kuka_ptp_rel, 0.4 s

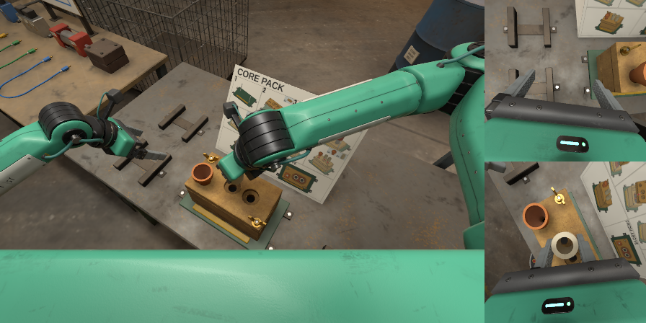R joints 87 23 -97 132 -120 78 72, 405 20 209, 30 26 -92, 65 -76 0, 43. L joints 24 64 -32 128 -115 65 4, 506 264 174, 41 -40 -82, -70 -72 0, 110. Torso joints 746. Base. Head 0 57. Camera 125 2 673, 54 0 -84, 0 -100 0

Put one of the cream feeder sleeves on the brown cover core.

R: PTP_REL {A1 -2.60, A2 -1.49, A3 -2.20, A4 -0.63, A5 -4.07, A6 -0.13, A7 1.51}
R: GRIP(37.1)
L: PTP_REL {A1 -0.25, A2 -0.05, A3 -0.10, A4 -0.07, A5 -0.27, A6 -0.23, A7 -0.04}
SET_torso({t1 2.4})
